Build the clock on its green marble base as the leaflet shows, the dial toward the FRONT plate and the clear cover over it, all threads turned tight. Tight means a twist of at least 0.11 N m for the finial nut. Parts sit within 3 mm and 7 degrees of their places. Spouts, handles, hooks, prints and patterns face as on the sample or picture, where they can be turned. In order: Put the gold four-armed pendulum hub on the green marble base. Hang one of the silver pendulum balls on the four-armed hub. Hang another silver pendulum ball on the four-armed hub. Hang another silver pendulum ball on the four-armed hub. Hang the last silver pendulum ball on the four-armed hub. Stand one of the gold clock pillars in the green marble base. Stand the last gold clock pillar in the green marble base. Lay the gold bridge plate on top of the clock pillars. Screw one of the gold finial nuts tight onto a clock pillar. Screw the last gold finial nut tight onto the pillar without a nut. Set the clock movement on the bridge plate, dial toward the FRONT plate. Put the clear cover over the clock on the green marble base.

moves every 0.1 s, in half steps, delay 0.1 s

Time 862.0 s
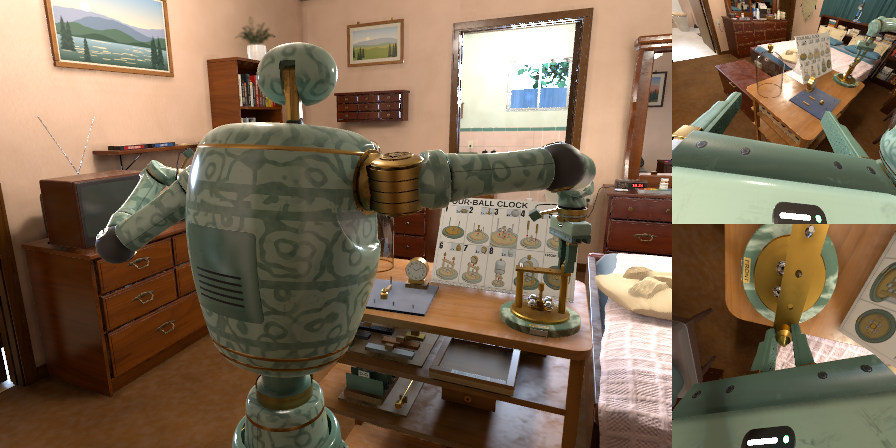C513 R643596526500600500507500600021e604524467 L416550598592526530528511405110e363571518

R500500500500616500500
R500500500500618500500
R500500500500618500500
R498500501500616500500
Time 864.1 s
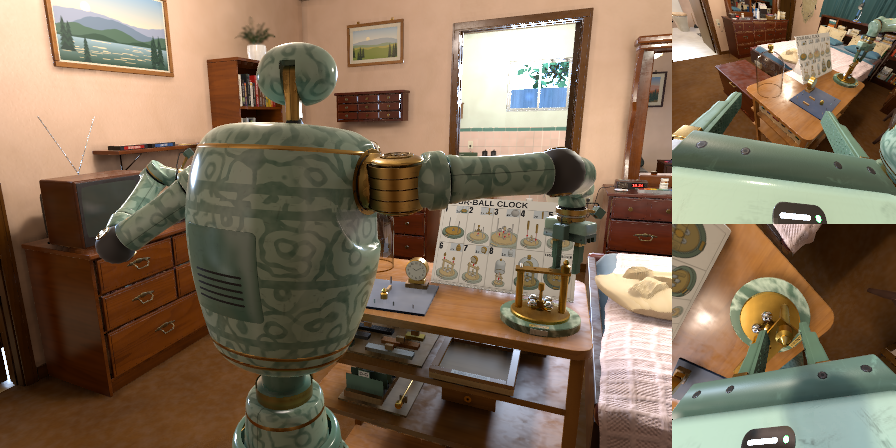C513 R643596526500600500550500413042e604526467 L416550598592526530528511405110e363571518

R499498498
R499488498
R500476500
R497454502
R490436503500496500500
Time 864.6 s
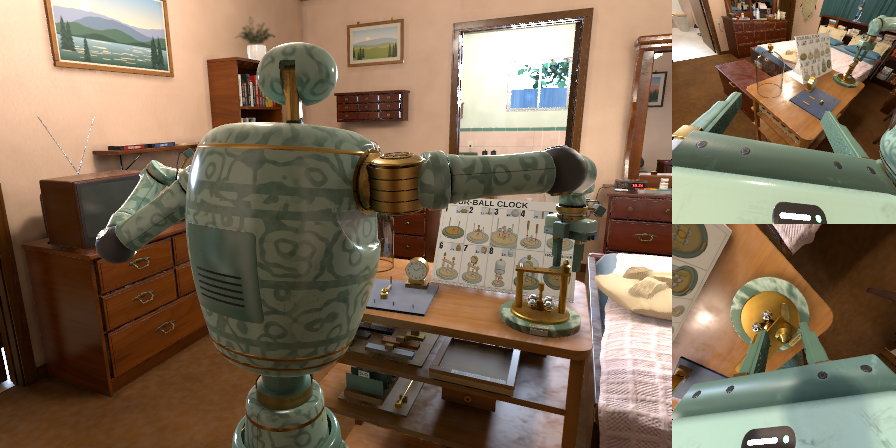C513 R643594526500600500550500413042e604525466 L416550598592526530528511405110e363571518

R465440511500488500500
R435458524500478500500
R411484534500470500500
R401502537498464501500
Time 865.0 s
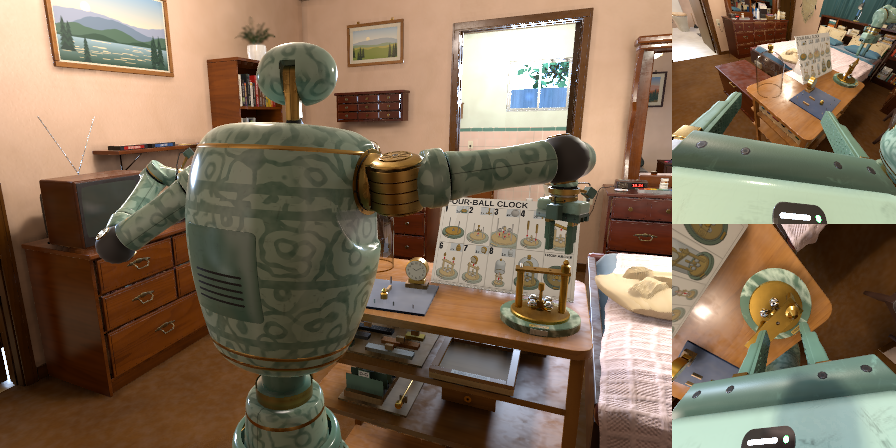C513 R637583529501600501557500418042e604519464 L416550598592526530528511405110e363571518

R398518539498460501500
R398526539501460502500
R398530539501460502500
R400532538501460502500
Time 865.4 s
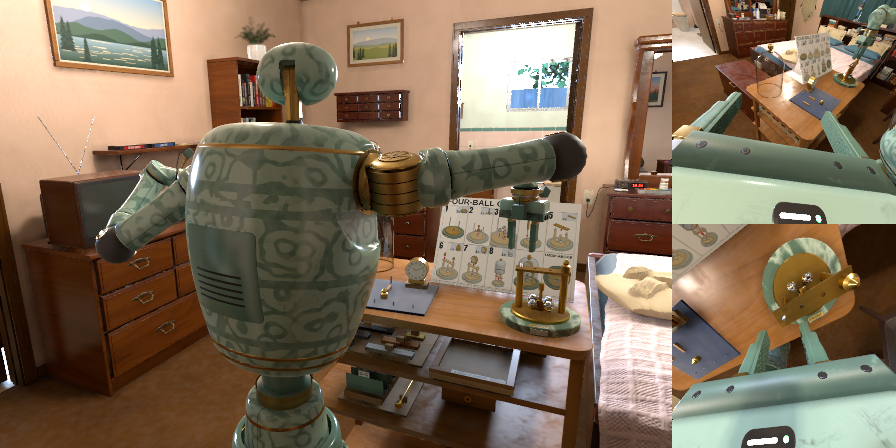C513 R616585537501600500577499436042e604519466 L416550598592526530528511405110e363571518

R400532538500460500500
R401534537500462500500e487504549
R400534538501462502500
R400532536501462502500
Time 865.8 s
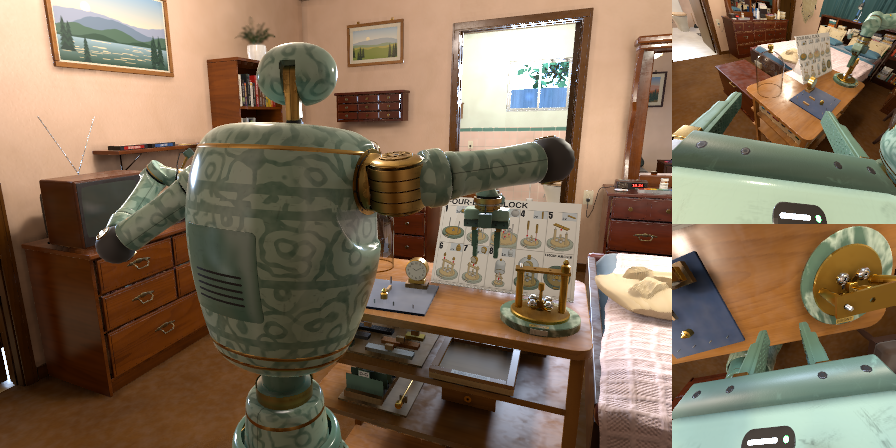C513 R595592546501600500592499460042e602521475 L416550598592526530528511405110e363571518

R399532537501460502500
R400532538500460500500
R401534537500460500500
R402532539501460502500
